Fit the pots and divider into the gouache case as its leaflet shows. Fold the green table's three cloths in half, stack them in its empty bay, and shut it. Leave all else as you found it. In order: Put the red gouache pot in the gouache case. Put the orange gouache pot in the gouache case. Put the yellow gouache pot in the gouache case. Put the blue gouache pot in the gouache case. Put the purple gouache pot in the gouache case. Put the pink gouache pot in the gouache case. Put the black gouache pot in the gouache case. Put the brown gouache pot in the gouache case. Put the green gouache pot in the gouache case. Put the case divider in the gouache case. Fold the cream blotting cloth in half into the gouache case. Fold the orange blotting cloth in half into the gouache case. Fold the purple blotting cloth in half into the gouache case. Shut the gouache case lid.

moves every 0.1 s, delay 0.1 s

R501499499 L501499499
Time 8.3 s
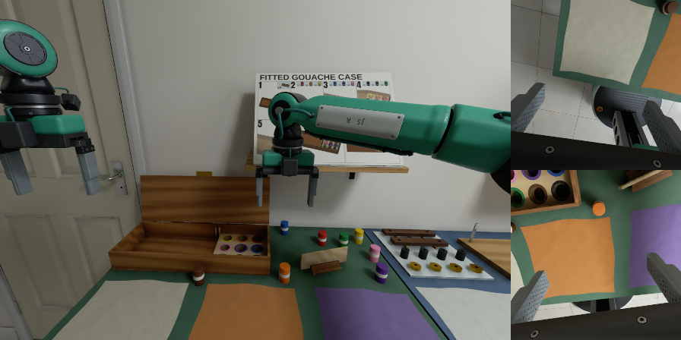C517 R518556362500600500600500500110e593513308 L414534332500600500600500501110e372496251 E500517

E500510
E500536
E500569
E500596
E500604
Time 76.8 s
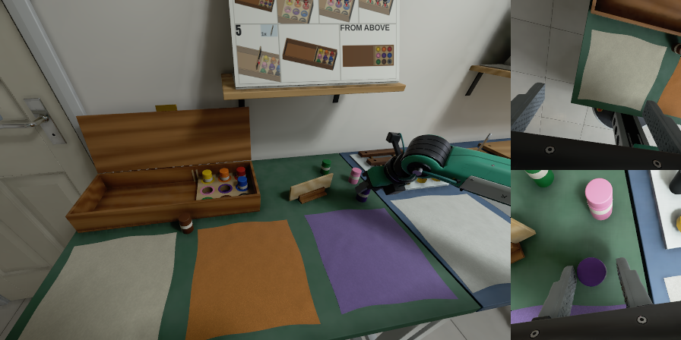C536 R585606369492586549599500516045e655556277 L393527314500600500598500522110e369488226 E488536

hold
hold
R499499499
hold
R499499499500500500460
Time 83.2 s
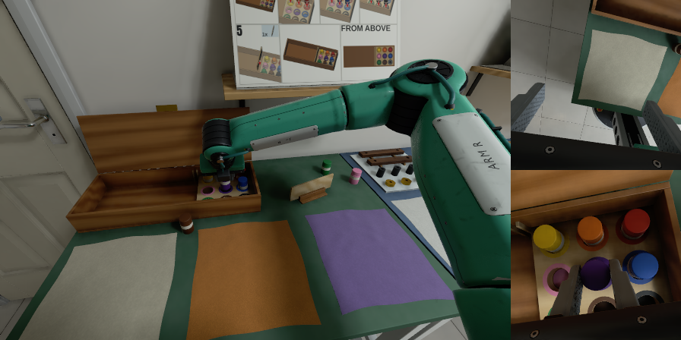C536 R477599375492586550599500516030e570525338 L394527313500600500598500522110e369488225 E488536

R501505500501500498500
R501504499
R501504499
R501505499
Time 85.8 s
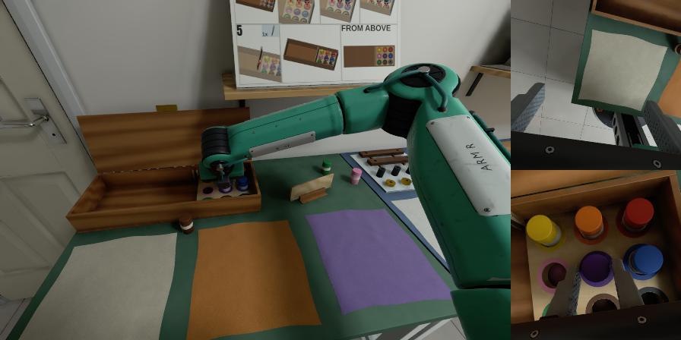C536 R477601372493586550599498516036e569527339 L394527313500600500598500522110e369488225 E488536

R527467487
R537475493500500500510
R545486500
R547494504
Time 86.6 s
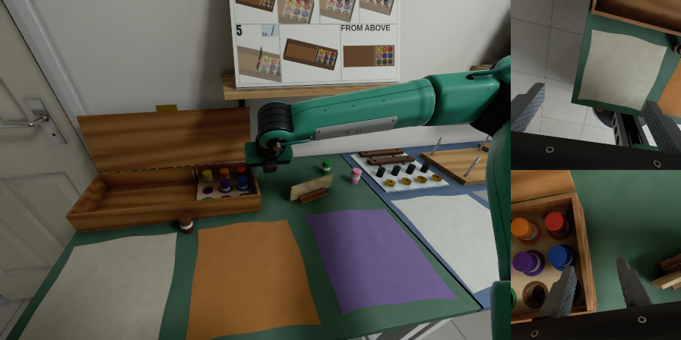C536 R506588370492586550599500516046e600521328 L394527314500600500598500522110e369488225 E488536

R548499507
R548499507
R547500506
R547500507
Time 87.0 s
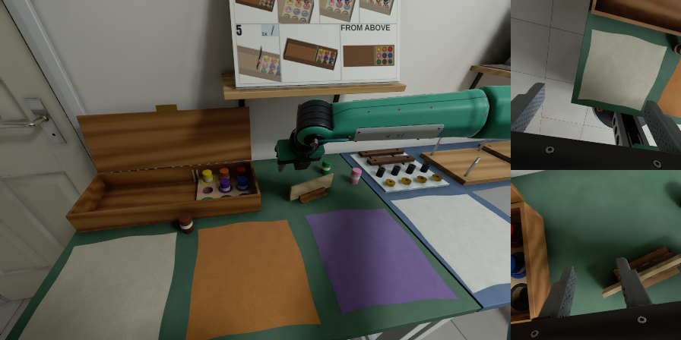C536 R525588374492586550599500516046e617526320 L394527314500600500598500522110e369488226 E488536

R547499507e534514475
R547499507e531513474
R547499506e529514473
R547500506
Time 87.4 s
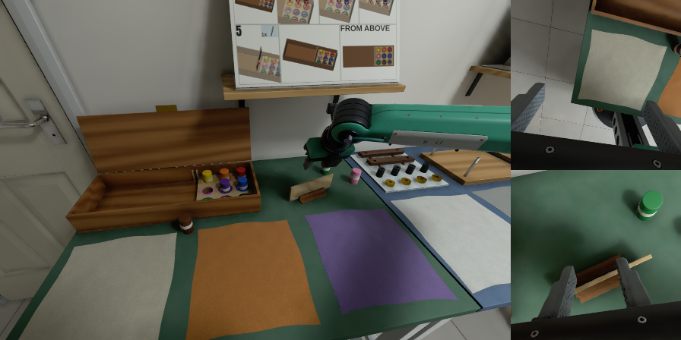C536 R545589377492586550599500516046e632532309 L394527314500600500598500522110e369488226 E488536

R547499507
R547499507
R546500507
R545503507
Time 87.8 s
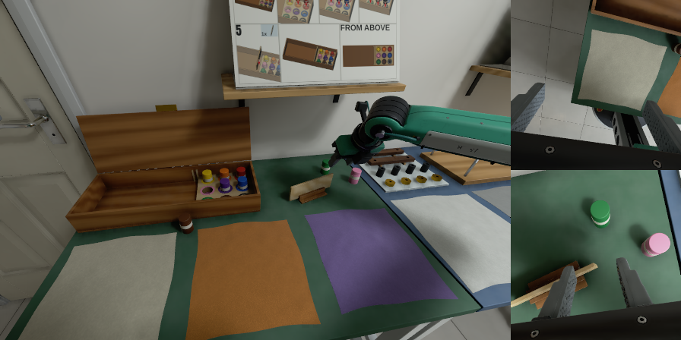C536 R564588380492586550599500516046e643540297 L394527314500600500598500522110e369488226 E488536

R543511509
R539520511e510513485
R528528515e503507496
R516532518e498503505
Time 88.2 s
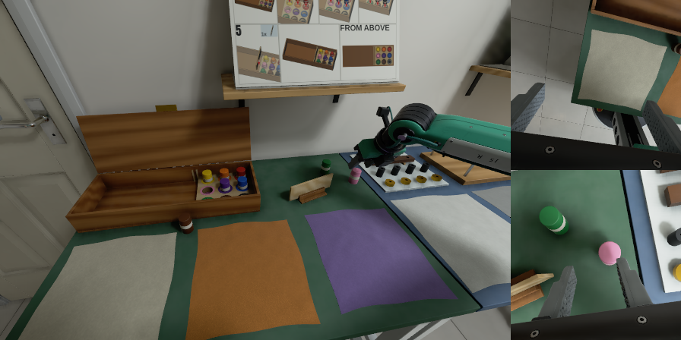C536 R584595385492587549599500516046e649547289 L393527314500600500598500521110e369488226 E488536

R505530516
R500522512
R499511506
hold
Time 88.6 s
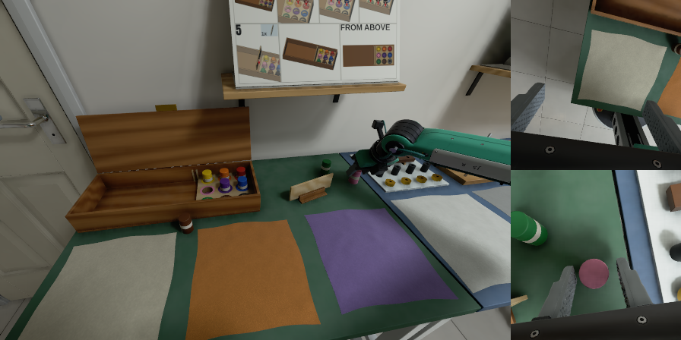C536 R586606391492587549599500516046e648548291 L394527314500600500598500522110e369488226 E488536

hold
hold
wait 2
R498499499
hold
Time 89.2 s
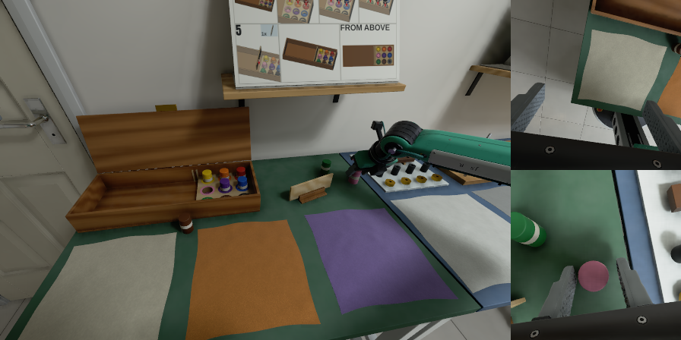C536 R586607392492586550599500516046e648548292 L394527314500600500598500522110e369488226 E488536

hold
hold
R499498499500500500460
R499498499500500500460
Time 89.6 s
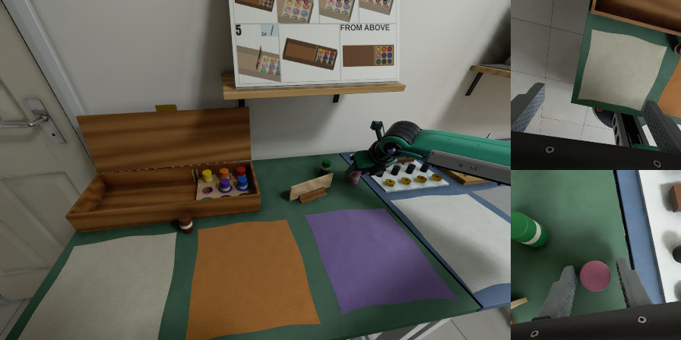C536 R586607392492586550599500516046e648548292 L394527314500600500598500522110e369488226 E488536

R500498499500500500460
R500499499500500500490
R500499499500500500490
R500499499500500500490
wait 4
R500490498
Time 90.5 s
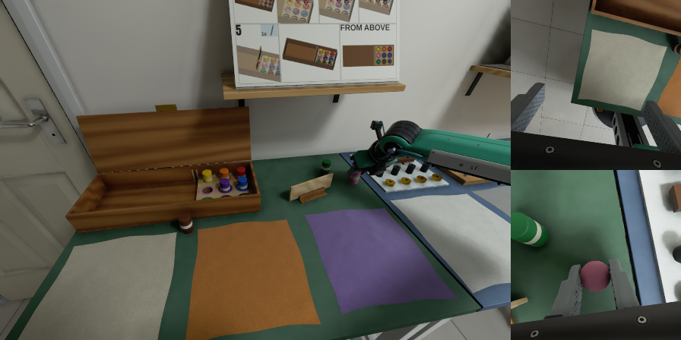C536 R585606392492587549599500516029e648548292 L394527314500600500598500522110e369488226 E488536

R499479497
R499466496
R497460495
R489460493e497487502
